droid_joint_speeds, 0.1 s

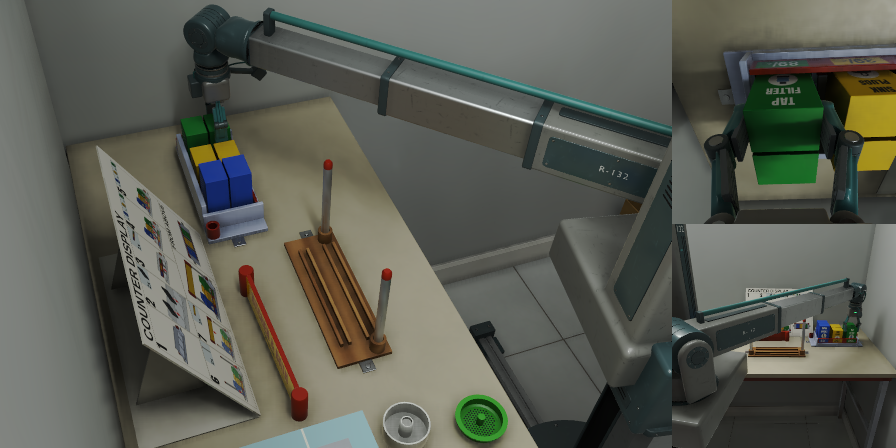R joints -56 90 240 240 0 -90 -46, 581 775 946, 0 0 -100, -98 -20 0, 57. Torso joints 691. Base. Camera -703 764 1963, 69 -13 -71, -15 -99 4

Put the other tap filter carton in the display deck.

[0.00, 0.00, 0.000, 0.000, 0.00, 0.00, 0.00, 0.25, 0.000, 0.000, 0.000, 0.00]
